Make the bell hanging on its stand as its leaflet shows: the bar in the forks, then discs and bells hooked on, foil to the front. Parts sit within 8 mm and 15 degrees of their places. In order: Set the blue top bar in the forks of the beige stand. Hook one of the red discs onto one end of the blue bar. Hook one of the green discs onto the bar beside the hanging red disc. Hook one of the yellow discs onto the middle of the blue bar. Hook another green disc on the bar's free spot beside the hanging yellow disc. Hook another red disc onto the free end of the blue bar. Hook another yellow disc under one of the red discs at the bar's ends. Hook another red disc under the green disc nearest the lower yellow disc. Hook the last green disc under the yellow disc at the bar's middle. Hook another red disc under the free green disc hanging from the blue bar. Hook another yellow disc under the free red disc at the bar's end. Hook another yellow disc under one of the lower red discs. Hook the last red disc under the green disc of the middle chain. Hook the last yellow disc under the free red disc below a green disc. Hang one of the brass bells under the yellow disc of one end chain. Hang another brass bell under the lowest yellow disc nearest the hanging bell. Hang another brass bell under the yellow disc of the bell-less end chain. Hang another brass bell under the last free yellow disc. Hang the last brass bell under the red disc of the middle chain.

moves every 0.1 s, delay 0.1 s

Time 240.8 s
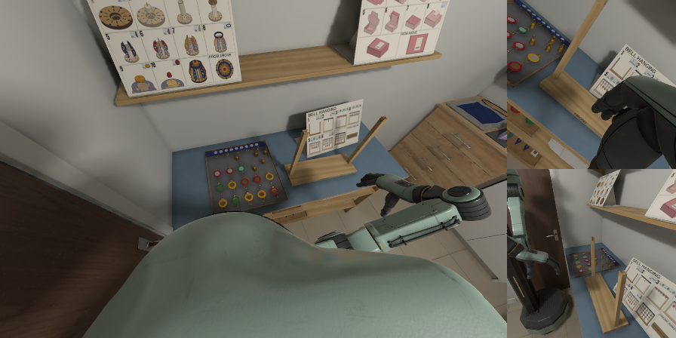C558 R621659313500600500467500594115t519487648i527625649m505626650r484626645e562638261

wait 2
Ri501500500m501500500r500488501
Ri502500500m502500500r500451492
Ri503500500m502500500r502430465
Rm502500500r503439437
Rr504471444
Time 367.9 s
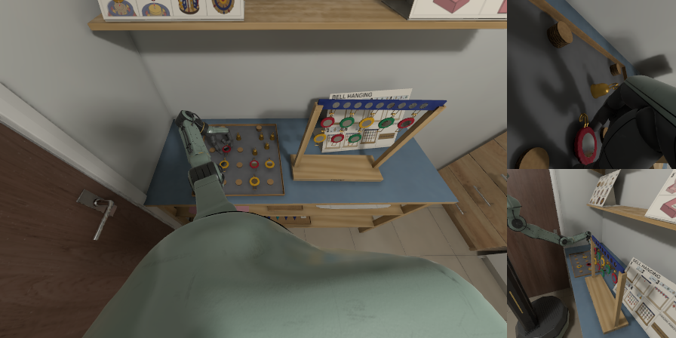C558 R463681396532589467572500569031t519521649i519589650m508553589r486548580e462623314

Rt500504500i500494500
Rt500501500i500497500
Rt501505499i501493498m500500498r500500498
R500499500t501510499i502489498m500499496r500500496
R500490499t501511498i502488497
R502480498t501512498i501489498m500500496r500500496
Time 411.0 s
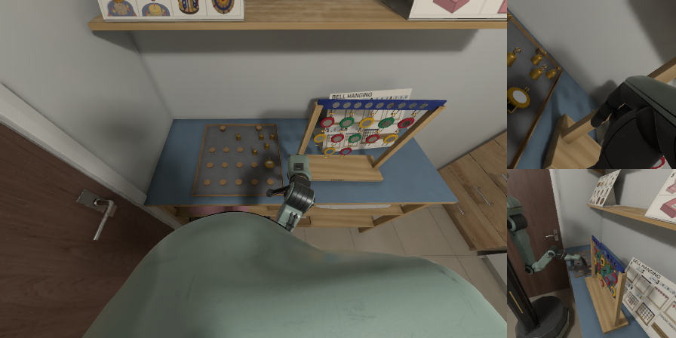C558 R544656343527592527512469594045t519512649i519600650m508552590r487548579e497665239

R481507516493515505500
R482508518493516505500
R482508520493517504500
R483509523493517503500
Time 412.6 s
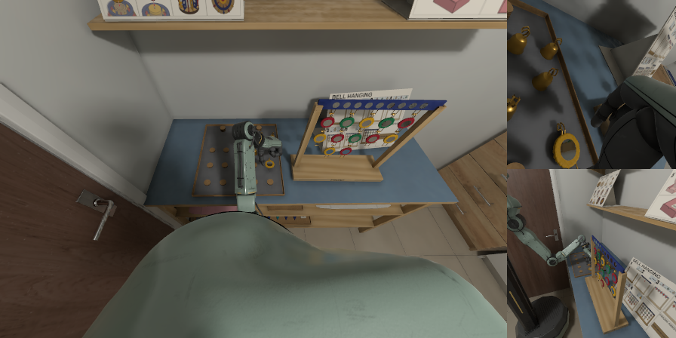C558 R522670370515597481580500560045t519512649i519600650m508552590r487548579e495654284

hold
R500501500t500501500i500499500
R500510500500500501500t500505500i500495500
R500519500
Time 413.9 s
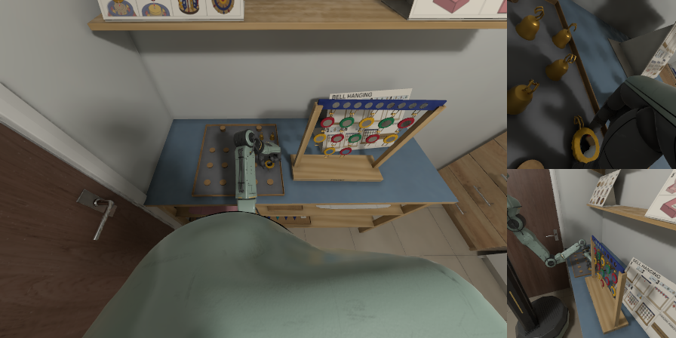C558 R522681371514597481580500560029t519522649i519588650m508552590r487548579e495656280

Rt501508498i502491498m500500497r500501497
R500500499t501512499i502487498m500499496r500500496
R500491499i501489498m500500496
R500481498501500500500i501489498m500500496r500500497
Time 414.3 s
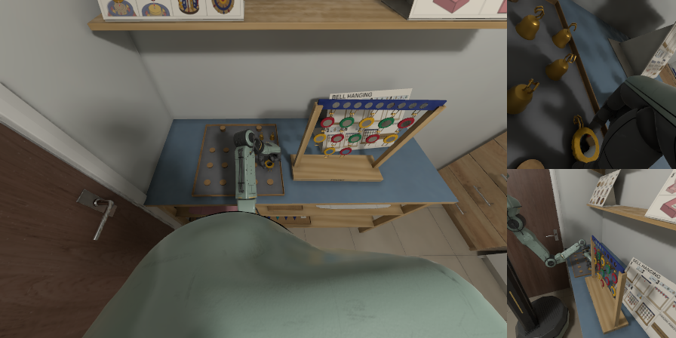C558 R522681370514597481580500560027t520523648i520586650m508552587r487549576e495656281

R504477487506500501500t500512498m500500496r500500497
R509479472510499502500m500500496r500500497
R515481462513499502500m500500496r500501497
R520482459515499502500t501511498m500500496r500501497
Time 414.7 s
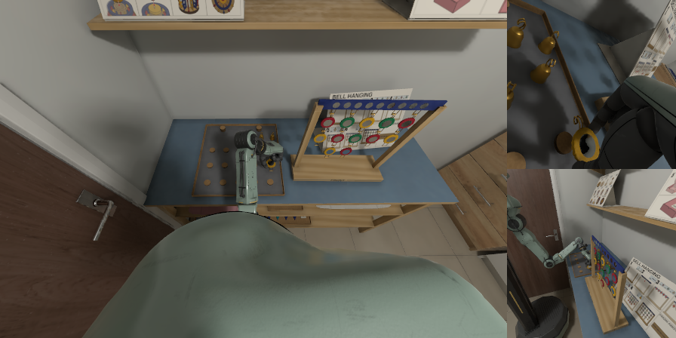C558 R526670361512599495580494560027t519523649i519586650m508552581r487549572e497660269

R526482460516498503500
R532482463517498502500m500501497r500501497
R536482470517499502500
R537484479516500501500
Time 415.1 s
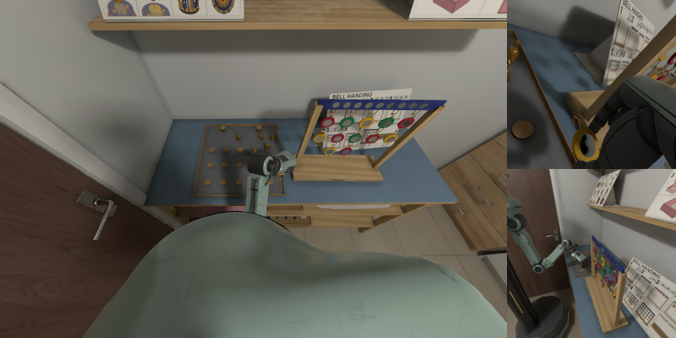C558 R537663347508598517578483560027t519523648i519586650m508552577r487550569e499664246

R538487487515500500500m500501499r500501499
R540490493516500500500
R543492496516500501500
R545494497516501500500
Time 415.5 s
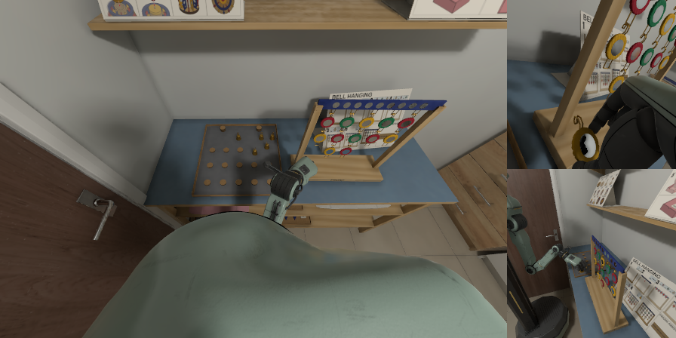C558 R554657343506591540578471555028t519523648i519586650m508554576r486551568e497665238

R546494499517501499500
R547495499518501499500
R547495499518502499500
R546496500519502499500
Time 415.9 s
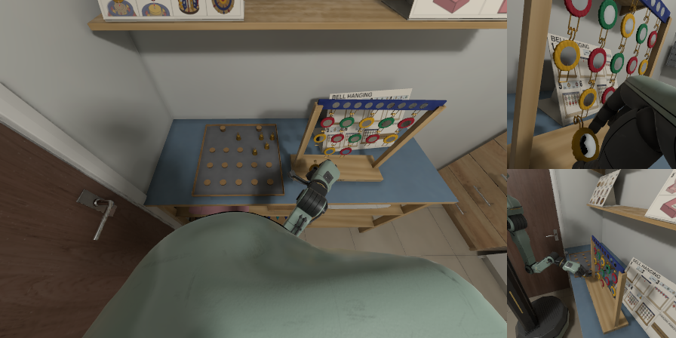C558 R574654344506578562579459546028t519523648i519586650m508554576r486551568e497665239

R545497501519502498500
R542499502518502498500
R540499504517502498500
R536500506516502499500
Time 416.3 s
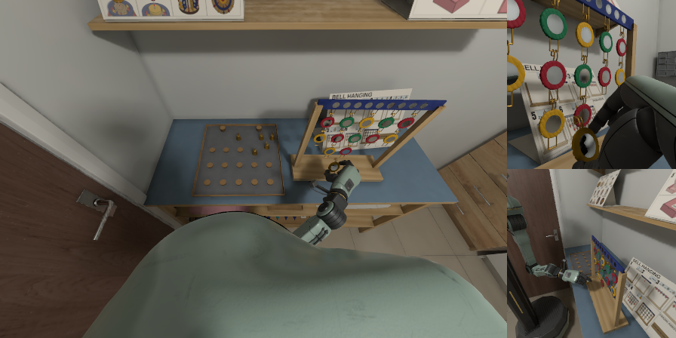C558 R593652345508559581578446531028t519523648i519586650m508554576r486551568e501664242

R532500508515502500500
R530501510514502500500
R527499511513503500500
R525499511511503500500
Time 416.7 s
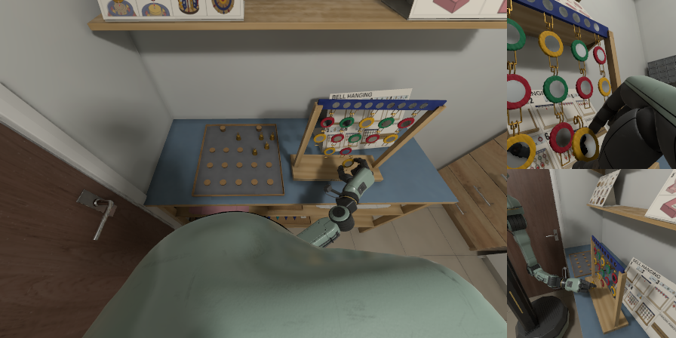C558 R608651349510539592579441517028t519523648i519586650m508554576r486551568e509664247

R524498511510503501500
R524496513510503502500
R523495514509503502500
R518495512507503501500
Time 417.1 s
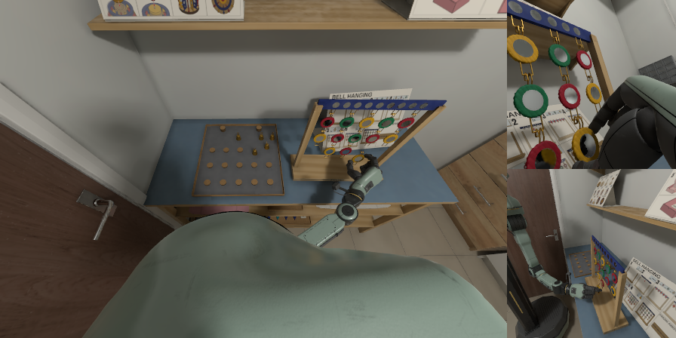C558 R619648355513524596581441504028t519523648i519586650m508554576r486551568e518662253

R512496510505503501500
R505498506
R501498502
hold
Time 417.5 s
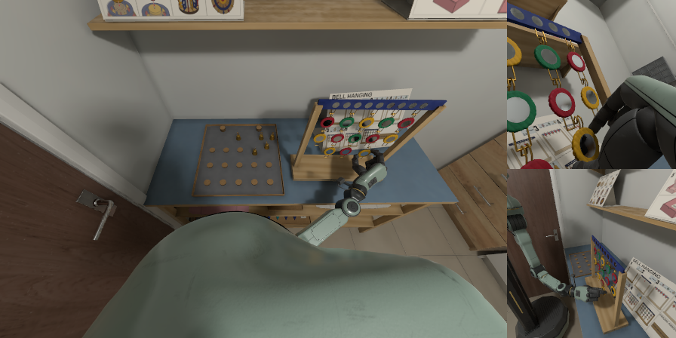C558 R623647359516519597581442498028t519523648i519586650m508554576r486551568e521661255

hold
R500501505
R500501509500499501500
R500500510
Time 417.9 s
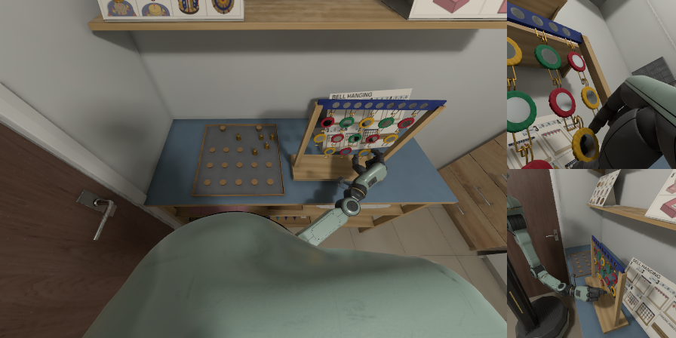C558 R623647360516519597581442498028t519523648i519586650m508554576r486551568e522660256

R501499508
R500500506
R500502503
R500504501
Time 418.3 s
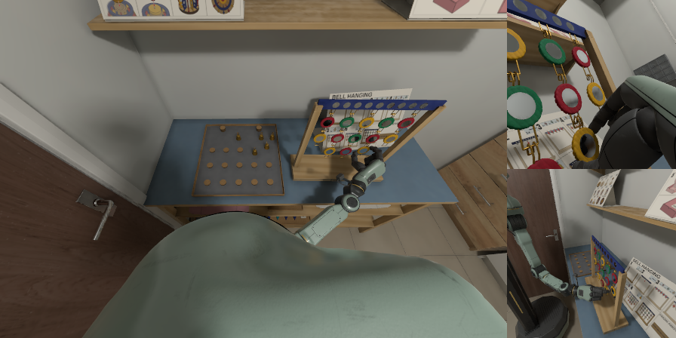C558 R623647363515519597582443499028t519523648i519586650m508554576r486551568e523660257

R500506500
R500506500
R500505500
hold
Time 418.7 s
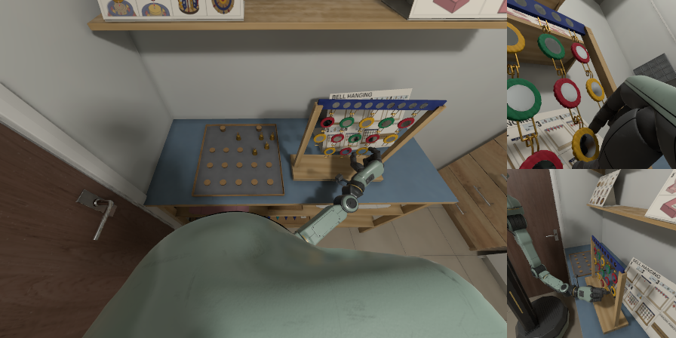C558 R624649363515519597582443499028t519523648i519586650m508554576r486551568e523660257

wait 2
Rt501506499i501494499
Rt500501500i500499500
Rt500499500i500501500
R499500499
R499500494
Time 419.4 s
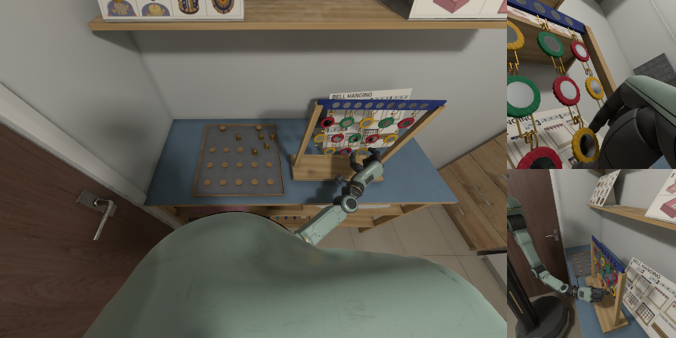C558 R623650363515519597582443499031t519521649i519588650m508554576r486551568e523660257

R499500485t500501500
R496500483498500501500
R491500487497499502500i500498500
R487500492497499504500
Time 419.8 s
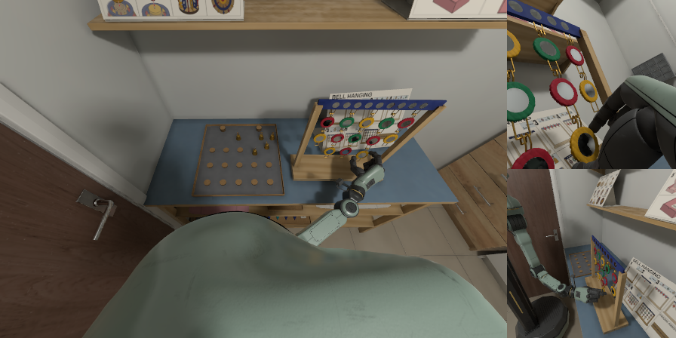C558 R621650357514522597583445501030t519522649i519588650m508554576r486551568e519661254

R486499493496499504500t500501500
R486499493496499504500t500502500
R486499493496499504500
R484497493495499504500t500501500
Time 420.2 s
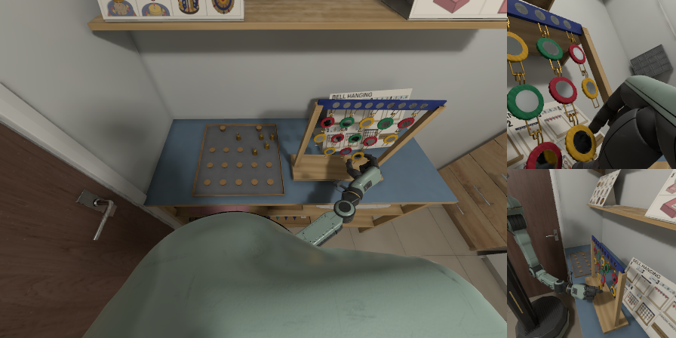C558 R615650354511528595586449505028t520523649i519587650m508554576r486551568e513663250

R482495494495499504500
R481494495495500504500t500499500
R481494495495500504500t500501500i500502500m500499505r500498505
R481494495495500504500m500500507r500499506
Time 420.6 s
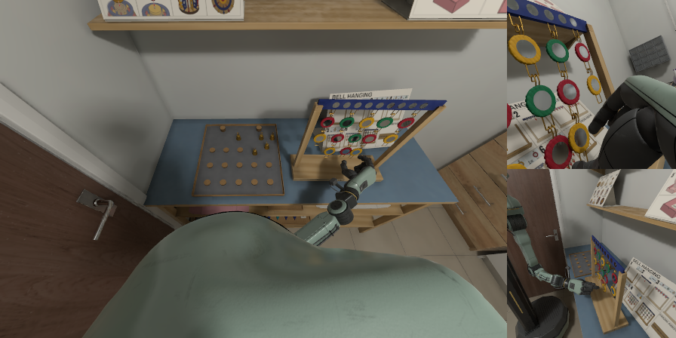C558 R607648351509536593589455509028t520523649i519587650m508553577r487551569e508664246

R478493495494501504500t500501500m500500507r500499506
R473492495492501505500m499500507r500499507
R469492495492502506500m499499506
R465492495491503507500r500499504
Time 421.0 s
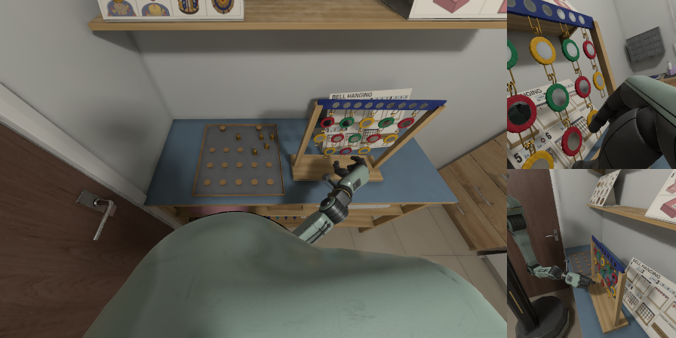C558 R593645348508548587593465511028t520524649i519589650m508552587r487549578e502664243

R457493495490504508500
R451494497490504509500m500500502r500500501
R448497499490504509500
R448499501491504509500
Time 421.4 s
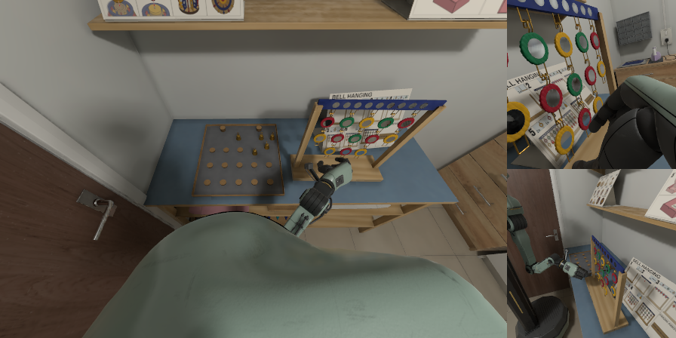C558 R575644346508560580597477508028t520524649i520589650m508552589r487549579e496665238

R451502503492504509500
R454504505493504508500
R456506508495504506500
R458507510496505506500
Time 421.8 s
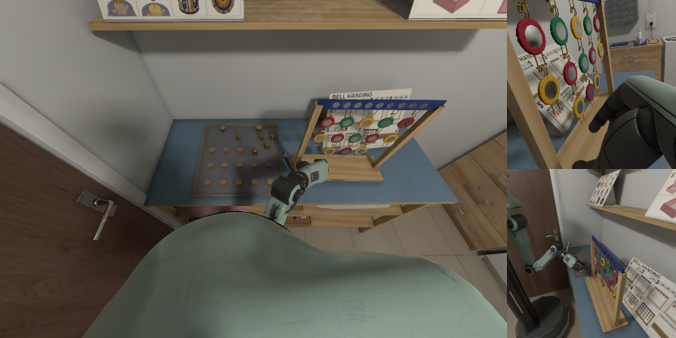C558 R554645347508568573599488501028t520524649i520589650m508552589r487549579e497665237

R459507510496505505500
R459508513497505504500
R459510516497505504500
R458512519497506504500
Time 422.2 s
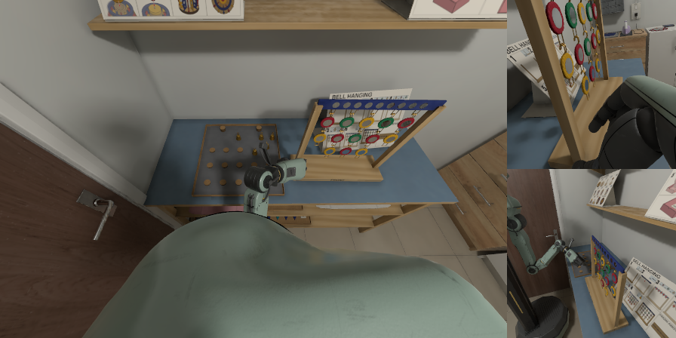C558 R537648352511571570599494491028t520524649i520589650m508552589r487549579e497665243

R454514523498507504500
R452517526498507503500
R453519529497507503500
R456521532496506503500
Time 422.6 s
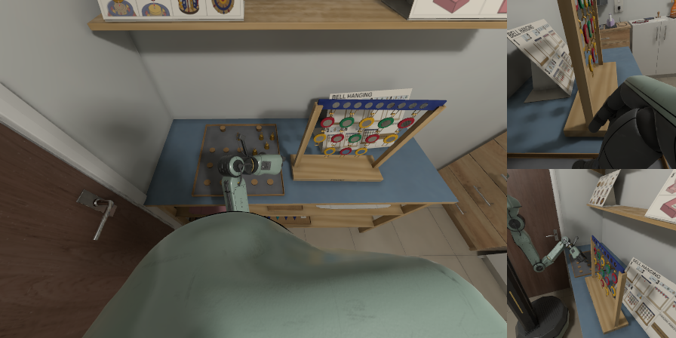C558 R517655362517573566598498478028t520524649i520589650m508552589r487549579e493663257

R459523533496506503500
R465522533497507503500
R474520530498507502500
R482518525500506501500
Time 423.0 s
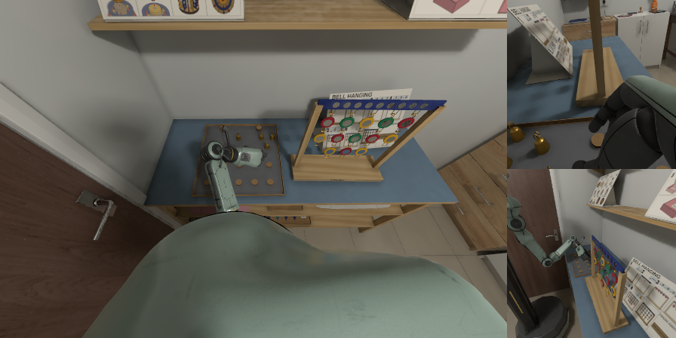C558 R502665376522576561594499467028t520524649i520589650m508552589r487549579e485658273

R490515519501504501500
R496509512501502501500
R499504505
hold
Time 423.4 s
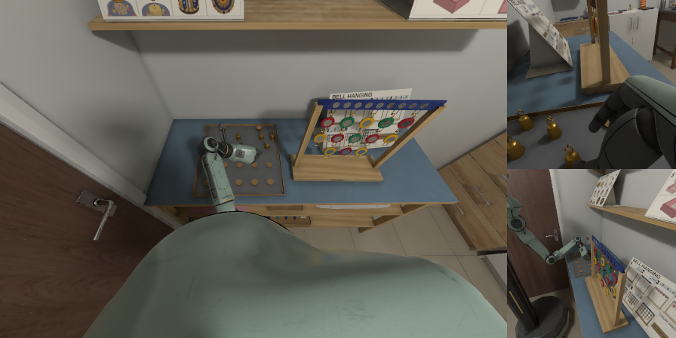C558 R500669381525575561593500462028t520524649i520589650m508552589r487549579e483656278

hold
R501497505499497500500
R502494512499493499500
R502489517499489499500
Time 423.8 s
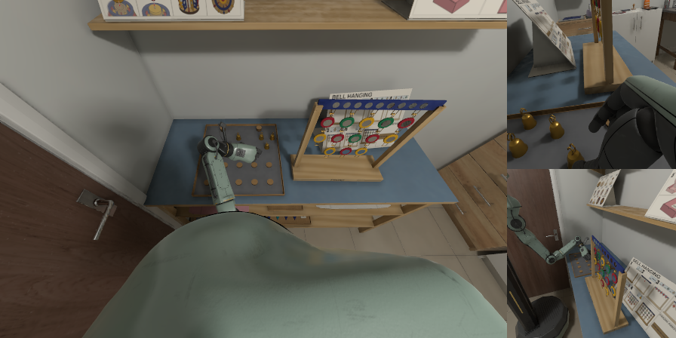C558 R500668384522576562594499467028t520524649i520589650m508552589r487549579e484656279

R502486521499486500500
R503485524499483500500
R505487526499482500500
R506491526499483499500
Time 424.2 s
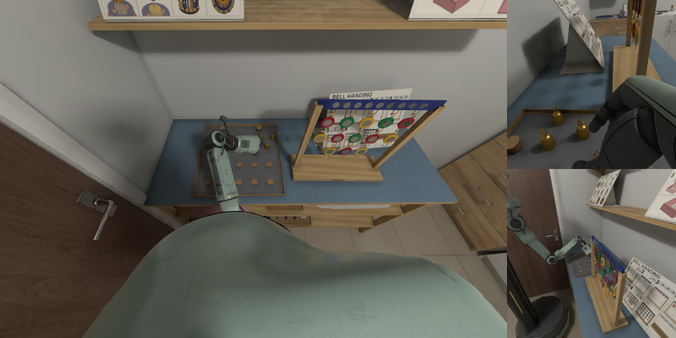C558 R501662395507577563600499491028t520524649i520589650m508552589r487549579e486655281

R507493527499483498500
R507494528499482497500
R507494528499482497500
R506491528499483497500
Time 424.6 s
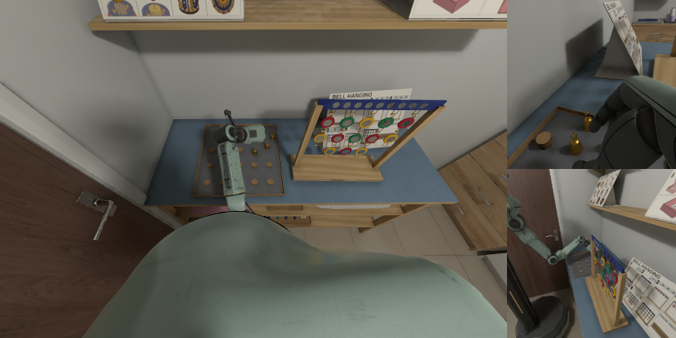C558 R503660407493579561598495517028t520524649i520589650m508552589r487549579e490653285

R505487528500482498500
R503483527501482499500
R502483525501482499500
R502485523500482499500
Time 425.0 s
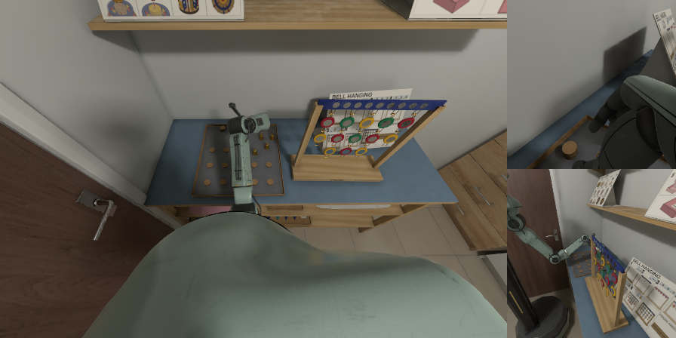C558 R504652420478580556588492546028t520524649i520589650m508552589r487549579e494650292

R503490521500482499500
R506497520499483500500
R510506518498483501500
R517518516497483502500
